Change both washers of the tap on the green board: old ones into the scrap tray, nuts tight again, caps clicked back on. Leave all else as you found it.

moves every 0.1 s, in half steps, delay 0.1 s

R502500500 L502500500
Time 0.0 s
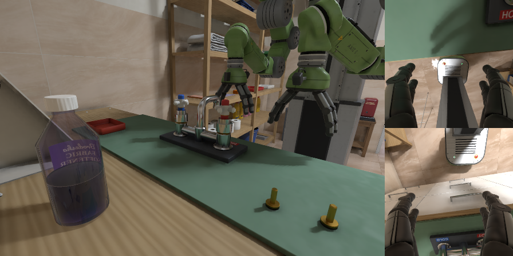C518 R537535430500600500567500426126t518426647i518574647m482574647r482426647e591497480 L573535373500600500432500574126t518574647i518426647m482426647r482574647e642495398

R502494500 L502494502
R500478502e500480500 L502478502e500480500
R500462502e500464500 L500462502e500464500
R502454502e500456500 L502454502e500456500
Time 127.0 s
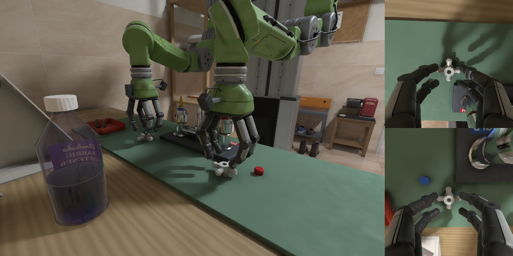C518 R461543388500600500576500435040t519472646i518528646m482528646r482473647e504490452 L516543339500600500423500564039t519527646i518472647m482472647r482527646e571478394

hold
hold
R502512502i500499500m500499500r500501500e498514496 L500512504i500502500m500502500e496514498
R502526502t500504500i500495500m500495500r500505500 L499526506t500496501i500506500m500506500r500496501
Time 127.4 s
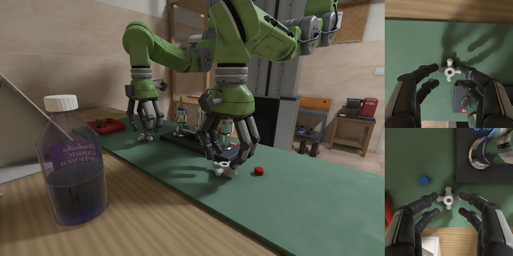C518 R461544388500600500576500435040t519472646i518528646m482528646r482473647e504492452 L516543339500600500423500564039t519527646i518472647m482472647r482527646e571479394

R502528502 L500528504
R500520500t500504500i500495500m500495500r500505500 L500520500t500495500i500506500m500506500r500495500
R502512502t500504500i500495500m500495500r500505500 L502514502t500494500i500506500m500506500r500494500
R502502502t500504500i500496500m500495500r500505500 Lt500494500i500506500m500506500r500494500
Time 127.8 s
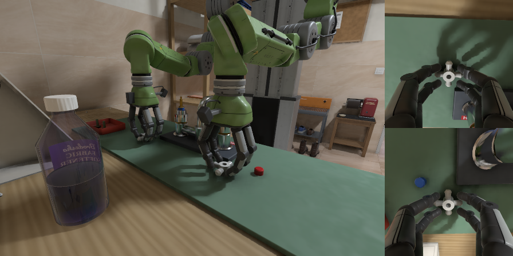C518 R461549388500600500576500435031t519476646i518523646m482523646r482477646e504493452 L516549339500600500423500564030t519523647i518478647m482478647r482524647e571481394

Rt500504500i500495500m500495500r500505500 Lt500495500i500506500m500506500r500494500
Rt500504500i500495500m500495500r500505500 Lt500494500i500506500m500506500r500494500
Rt500504500m500495500r500505500 Lt500494500i500506500m500506500r500494500
Rt500504500i500495500m500495500r500505500 Lt500494500i500506500m500506500r500494500
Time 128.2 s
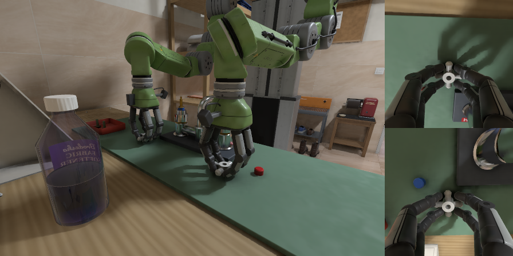C518 R462550388500600500576500435020t519482646i518517646m482517646r482483647e504494453 L516550340500600500423500564014t519515647i518485647m482486647r482516647e571482394

Rt500504500i500495500m500495500r500505500 Lt500494500i500506500m500506500r500494500
Rt500504500m500495500r500505500 Lt500496498i500507497m500506497r500494497
Rt500504500i500495500m500499500r500501500 Lt500490495i500516493m500515493r500485493
Rt499500500i500498499m500498499r500503499 Lt500484491i500524486m500523487r500476487
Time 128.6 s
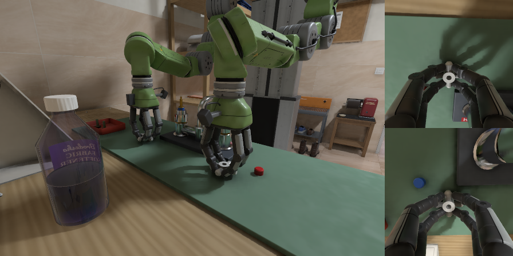C518 R461550388500600500576500435011t519486646i518513647m482513647r482487647e504494453 L516550340500600500423500564009t519513647i518488648m482488647r482514647e571482394

Rt500506497i500490495m500489495r500512495 Lt500482491i500525486m500525487r500475487
Rt500512494i500481490m500479490r500521490
R500496502t500516492i500477488m500475487r500525487 L502494502r500476488
R500484502i500478489 L502482502
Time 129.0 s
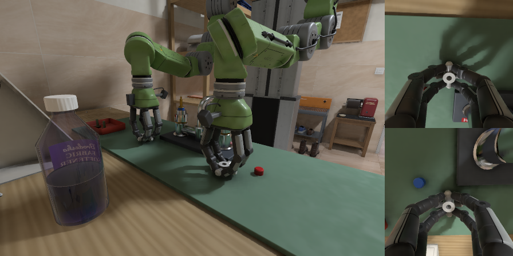C518 R461550388500600500576500435008t518487646i518511645m482512646r482488646e504494453 L516550340500600500423500564007t519511646i518489646m482489646r482513646e571482394

R502468502m500476488 L502466502
R502442502 L502442502
R502418502 L502418502
R502406504 L502406504
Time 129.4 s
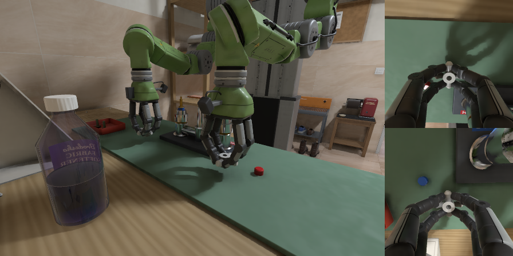C518 R461540388500600499576500435007t518487645i518511645m482511646r482489646e504490452 L516540339500600500423500564007t519511646i518489646m482489646r482513646e571477395

R506404503 L501402508
R521406506 L503406526
R540416511 L508416545
R564438516 L510440569
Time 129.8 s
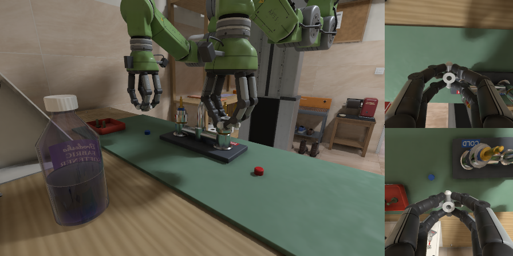C518 R463523388500600499576500435007t518487645i518511645m482511646r482489646e504484451 L516522342499600499423500564007t519511646i518489646m482489646r482513646e572471396

R585460522 L513462589
R591480523 L514484595
R587494522 L513496589e524518545
R564502516 L510502567e516522530
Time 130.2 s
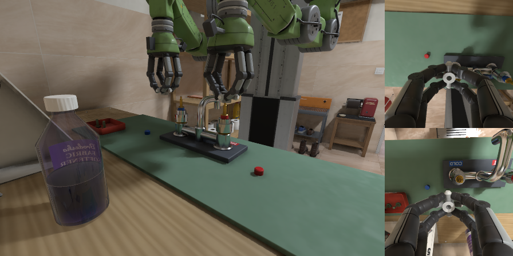C518 R482513393499600499576500435007t518487645i518511645m482511646r482489646e515479459 L519513361499600499423500564007t519511646i518489646m482489646r482513646e579471409

R541504509 L505504542e508516517
R518502502 L500504520e501508506
R506502501
hold
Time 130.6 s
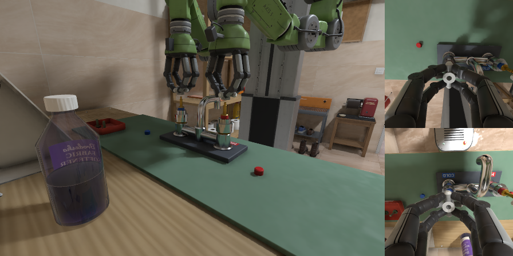C518 R489513395500600500576500435007t518487645i518511645m482511646r482489646e517479461 L520513369500600499423500564007t519511646i518489646m482489646r482513646e580473411

R502498504 L502498504
hold
hold
L502498504
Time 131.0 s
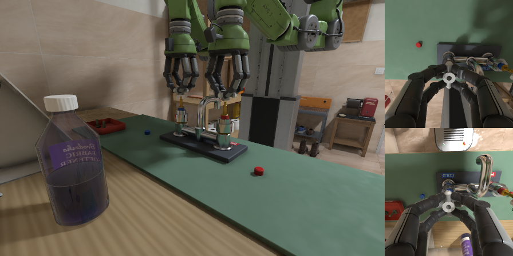C518 R489513395500600500576500435007t518487645i518511645m482511646r482489646e518479461 L520513369500600500423500564007t519511646i518489646m482489646r482513646e580473411

R502500502
hold
hold
hold
